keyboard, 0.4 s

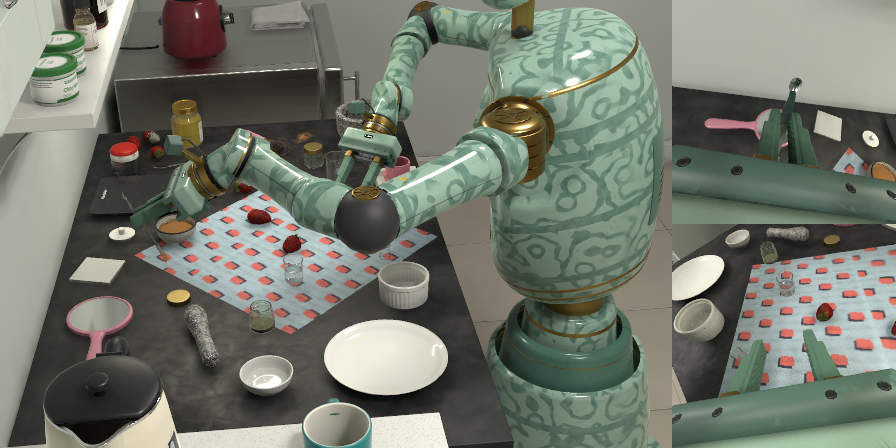R -2 911 1738, -42 56 -71, -86 0 51, 44. L -350 806 1464, -87 50 2, 3 0 100, 11. Base. Camera 1016, -2 49 87, 100 3 0

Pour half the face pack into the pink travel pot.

L> x4 B 5 -29 12.1
